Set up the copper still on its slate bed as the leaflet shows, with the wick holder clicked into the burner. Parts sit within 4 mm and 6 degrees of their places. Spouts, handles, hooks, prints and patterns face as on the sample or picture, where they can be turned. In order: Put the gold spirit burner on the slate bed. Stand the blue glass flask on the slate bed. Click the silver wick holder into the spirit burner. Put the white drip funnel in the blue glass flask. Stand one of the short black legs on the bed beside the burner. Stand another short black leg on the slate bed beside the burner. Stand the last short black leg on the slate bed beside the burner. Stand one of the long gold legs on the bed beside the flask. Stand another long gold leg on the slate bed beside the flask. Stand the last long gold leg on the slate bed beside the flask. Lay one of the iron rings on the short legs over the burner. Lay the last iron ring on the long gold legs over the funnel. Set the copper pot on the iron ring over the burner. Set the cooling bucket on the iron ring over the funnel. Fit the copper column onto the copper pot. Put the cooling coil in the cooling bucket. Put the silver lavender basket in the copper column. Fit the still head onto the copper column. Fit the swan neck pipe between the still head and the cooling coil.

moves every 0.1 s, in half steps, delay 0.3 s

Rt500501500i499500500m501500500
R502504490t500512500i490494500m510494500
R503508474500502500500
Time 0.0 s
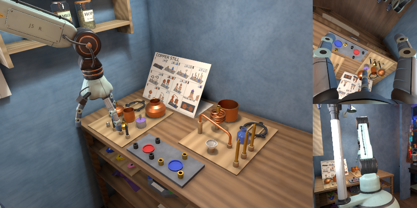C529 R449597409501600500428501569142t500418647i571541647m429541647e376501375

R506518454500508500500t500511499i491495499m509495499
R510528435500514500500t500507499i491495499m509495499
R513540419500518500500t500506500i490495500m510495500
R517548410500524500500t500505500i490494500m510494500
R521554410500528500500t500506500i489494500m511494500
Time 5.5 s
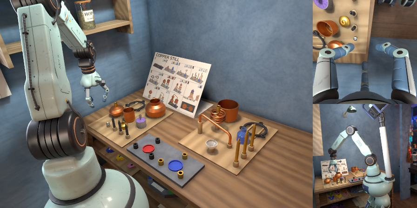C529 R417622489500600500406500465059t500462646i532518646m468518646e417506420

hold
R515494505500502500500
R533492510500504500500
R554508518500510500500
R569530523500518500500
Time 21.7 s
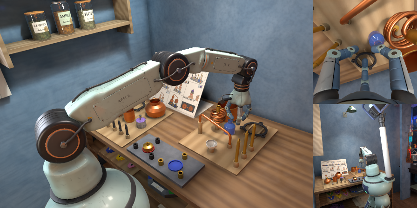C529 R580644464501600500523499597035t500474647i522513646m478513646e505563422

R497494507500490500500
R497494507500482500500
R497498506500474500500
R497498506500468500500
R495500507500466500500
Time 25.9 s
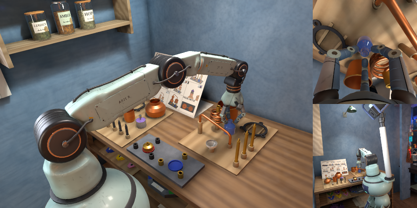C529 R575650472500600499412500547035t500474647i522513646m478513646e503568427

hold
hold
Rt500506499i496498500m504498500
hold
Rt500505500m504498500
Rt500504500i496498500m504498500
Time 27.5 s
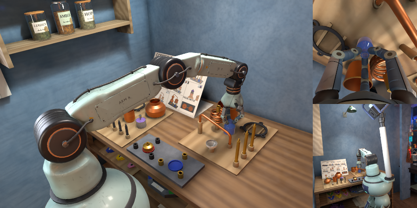C529 R575651473500600499412501547017t500484646i515508646m485508646e503569427

hold
R500498500
R509488496
R518476489
R523456486
R521434488500504500500
R508414489500510500500i490492494
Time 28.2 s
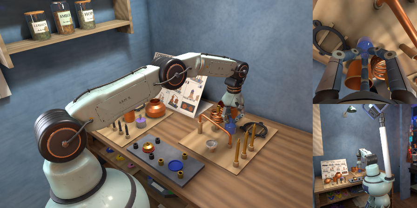C529 R576649472500600499412501547016t500484646i514509645m485508646e504569427

R492406486500516500500
R474406475500522500500
R459420460500526502500
R441452446500530502500
R429486436500532502500
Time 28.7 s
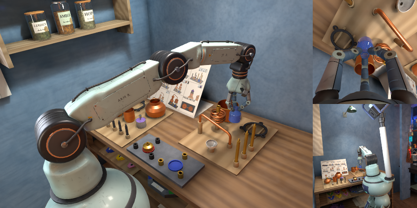C529 R578629468501600500417501555016t500484646i514508645m486508646e504563424

R421508432498534502500
R421520434498536502500
R422522439498536502500
R421522443497536504500
R419522446497534504500
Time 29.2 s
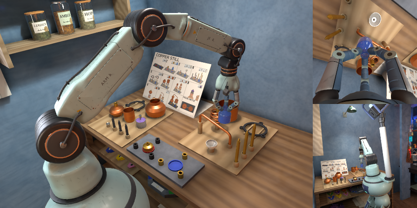C529 R560622453500600500436500577016t500484646i514508645m486508646e490530417

R416524448498534502500
R412524449498534502500
R411524453498534502500
R411528453500532502500
R413530453500528502500
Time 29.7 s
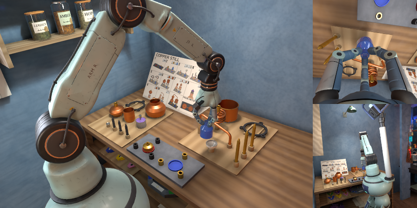C529 R539629437499600499465500594016t500484646i514508645m486508646e477515411

R417536456498526502500
R428540462498522502500
R442540471500516502500
R457538478500510502500
R472532487
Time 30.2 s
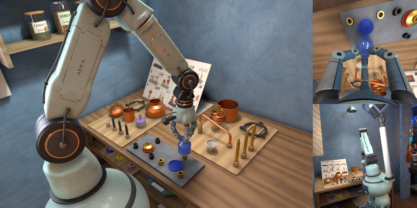C529 R515638425499600499492500600016t500484646i514508645m486508646e466507407

R485522493
R494512497
hold
R500500500
hold
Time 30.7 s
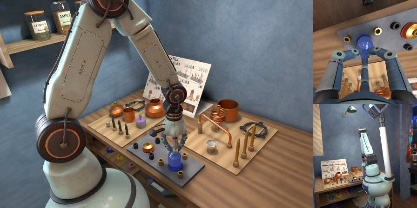C529 R507646421498600499498500600016t500484646i514508645m486508646e467508408

hold
Rm513494493
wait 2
R500502500i490492495
R502506500498500498500
R502508500499500496500
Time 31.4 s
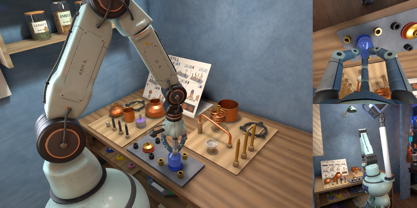C529 R507646421497600499498500600016t500484646i514508645m486508646e467508408

R500510498
R500510498498500498500
R500510500
R500510500
R500508500i488492493m511493494
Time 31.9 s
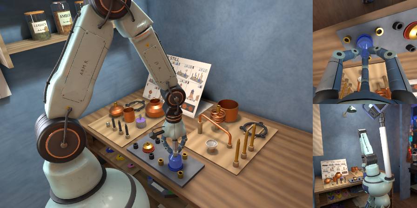C529 R507648421499600499498501600016t500484646i515508646m487509645e468509409

R500506500
R500504500
hold
hold
Rt500505498i494496498m506496498
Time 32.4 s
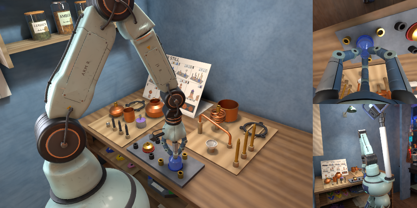C529 R507650421500600498498502600016t500484646i515508646m486508645e469510411

Rt500501500i499500500m501500500
Rt500498500i502501500m498501500
Rt500496500i504502500m497502500
hold
Ri502501500
Rt500498500i501501500m498501500
Rt500498500i501501500m498501500
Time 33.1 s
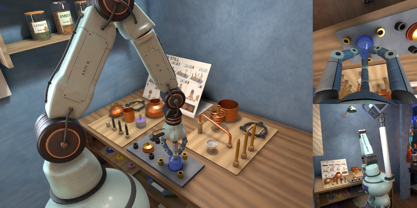C529 R507651421500600498498502600022t500481646i517509646m484510646e470510411

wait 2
Rt500499500m499501500
hold
Ri501501500
R500492500t500498500i502502500m498501500
R500476500
R490462508
R471456525500498500500
R449460545500496500500
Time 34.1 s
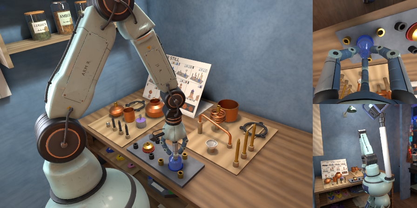C529 R507650421500600498498502600030t500477646i520511646m480512646e469510410

R432470560500496500500
R424478567502494500500
R420482568502494502500
R420486568502494502500
R422490569502492500500
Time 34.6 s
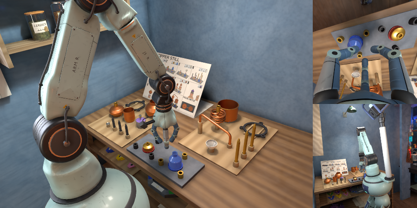C529 R497640429501600498496502600033t500475646i521512646m479513646e455504410

R421492573502490500500
R422494571502492502500
R424496571502492502500
R425498573502492502500
R423498573502490502500
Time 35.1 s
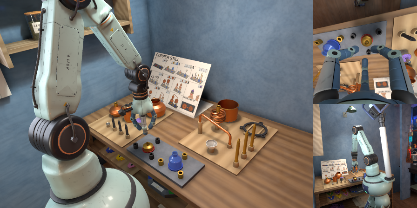C529 R475636448501600499489501599033t500475646i521513646m479513646e441502414

R426500572502490502500
R425500575502492500500
R425500575500492500500
R425500575502492502500
R426502578502492502500
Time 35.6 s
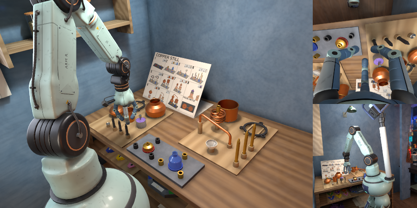C529 R454635468500600499481501598033t500475646i521513646m479513646e432505420

R427506576502492502500
R429516574502492500500
R437536567502494500500
R451558554502496500500
R466568538502496502500
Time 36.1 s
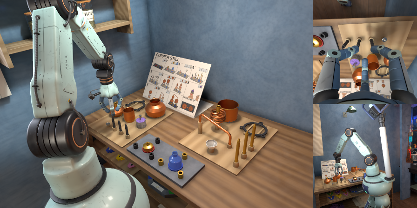C529 R434636488500600500474500597033t500475646i521513646m479513646e424511429

R482564521502496502500
R493552507
R498538502
R500522500
R502508500
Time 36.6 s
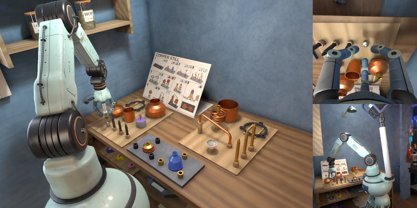C529 R422650501500600500469500595033t500475646i521513646m479513646e419523442

hold
hold
R500500500
hold
hold
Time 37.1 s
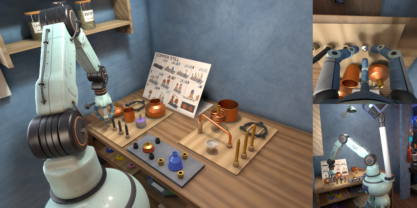C529 R422656501500600500469500595033t500475646i521513646m479513646e419527445

R500516502500500498500
R501532504
R501536504
R502532502500502500500
R500520500
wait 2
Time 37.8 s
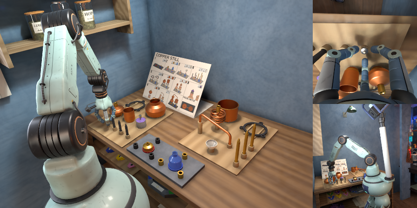C529 R422661502501600500469500595033t500475646i521513646m479513646e419530448

hold
Rt500504500i497498500m503498500
hold
Rt500504500i497498500m503498500
Rt500504500i497498500m503498500
Rt500504500i497498500m503498500
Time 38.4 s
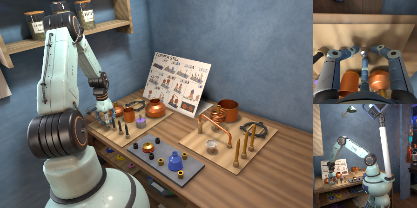C529 R422663502501600500470500595030t500477646i520512646m480512646e419532449

Rt500504500i497498500m503498500
Rt500504500i496498500m504498500
Rt500499500m504498500
R500500500t500499500i496498500m504498500
Rt500501500i499500500m501500500
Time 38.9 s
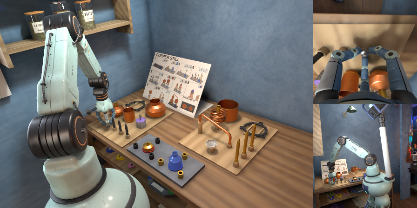C529 R422663502501600500470500595020t500483647i516509646m484509646e419532449

Rt500508497i493496496m507496496
Rt500514494i486492491m514492491
Rt500514493i484491490m516490490
Rt500510495i488493493m512493493
Ri489494494
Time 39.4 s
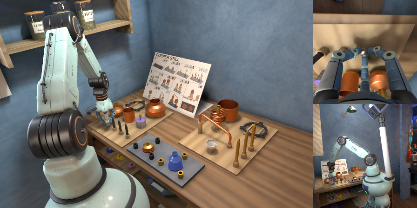C529 R422663502501600500470500595016t500484646i513508646m486508646e419532449

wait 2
R500484500
R500462500
R502438498
R507422495500502500500
R519412487500504500500
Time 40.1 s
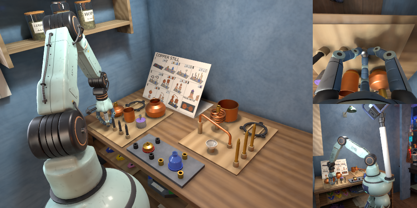C529 R422662502501600500470500595014t500484646i513508645m487508646e419531449

R531408475500506500500t500511495i488493494m513492493
R550424461498506500500
R565446447498508500500t500512494i486492492m515491491
R571470436498508500500t500514493i484491490m517490489
R569490425498508500500i483491490m518490489
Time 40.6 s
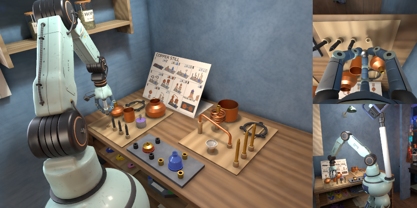C529 R426641499501600501473499596014t500484646i513508645m487508646e421517437

R563510416496508497500t500512494i486492492m515491491
R557524415496508497500t500514493i484491491m517490490
R558530419498508498500i484491490m517490489
R563530422498508498500
R571528426498506500500
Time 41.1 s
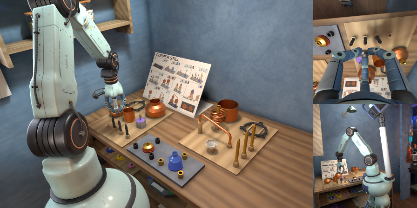C529 R444634480501600500480500598014t500485646i513508645m487508646e427508425

R576528433498506500500
R578528439498506498500
R575526447498506498500
R565526455
R549528466
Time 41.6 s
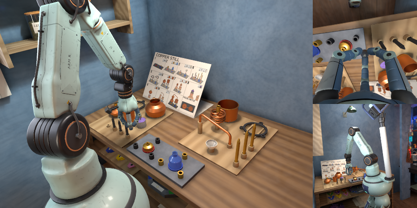C529 R462643460501600499486501599014t500485646i512508645m487508646e437506422

R530526479
R514522490t500512494i486493493m515492492
R505512497t500510495i489495494m512493493
hold
R500500500
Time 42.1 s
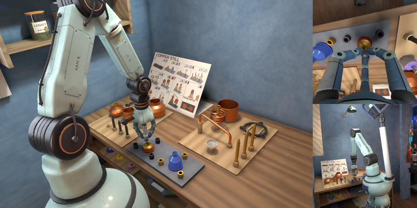C529 R478650449502600498489502599014t500485646i512508645m487508646e448510424

Ri489494494
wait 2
R500502500
R500506502
R500510502
R500510502502502500500
